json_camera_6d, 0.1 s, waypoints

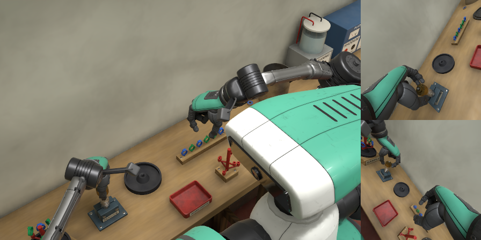R 60 27 1092, 0 71 70, -86 -35 36, 17, tips 15 25 124, 15 69 126, 6 44 75, -10 40 66, -21 39 60. L -199 177 1102, 0 72 70, 12 69 -71, 33, tips 15 -23 125, 23 -71 125, 6 -71 125, -10 -40 66, -22 -40 59. Base. Camera 1020, -1 -72 -70
{"right": {"position": [0.060, 0.027, 1.092], "rotation": [-0.506, 0.607, -0.613, -0.862, -0.355, 0.361], "gripper": 0.017, "thumb": [0.015, 0.025, 0.124], "index": [0.015, 0.069, 0.126], "middle": [0.006, 0.044, 0.075], "ring": [-0.010, 0.040, 0.066], "little": [-0.021, 0.039, 0.060]}, "left": {"position": [-0.199, 0.177, 1.102], "rotation": [0.993, -0.084, 0.084, 0.119, 0.691, -0.713], "gripper": 0.033, "thumb": [0.015, -0.023, 0.125], "index": [0.023, -0.071, 0.125], "middle": [0.006, -0.071, 0.125], "ring": [-0.010, -0.040, 0.066], "little": [-0.022, -0.040, 0.059]}, "base": [0.000, 0.000, 0.000]}

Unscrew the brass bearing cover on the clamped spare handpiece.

{"right": {"position": [0.059, 0.027, 1.092], "rotation": [-0.507, 0.607, -0.612, -0.862, -0.352, 0.365], "gripper": 0.016, "thumb": [0.015, 0.025, 0.125], "index": [0.015, 0.069, 0.126], "middle": [0.006, 0.043, 0.074], "ring": [-0.010, 0.040, 0.066], "little": [-0.021, 0.039, 0.060]}, "left": {"position": [-0.201, 0.177, 1.102], "rotation": [0.994, 0.068, -0.083, -0.106, 0.697, -0.710], "gripper": 0.033, "thumb": [0.015, -0.023, 0.125], "index": [0.024, -0.072, 0.126], "middle": [0.006, -0.071, 0.125], "ring": [-0.010, -0.041, 0.066], "little": [-0.021, -0.040, 0.059]}, "base": [0.000, 0.001, 0.000]}
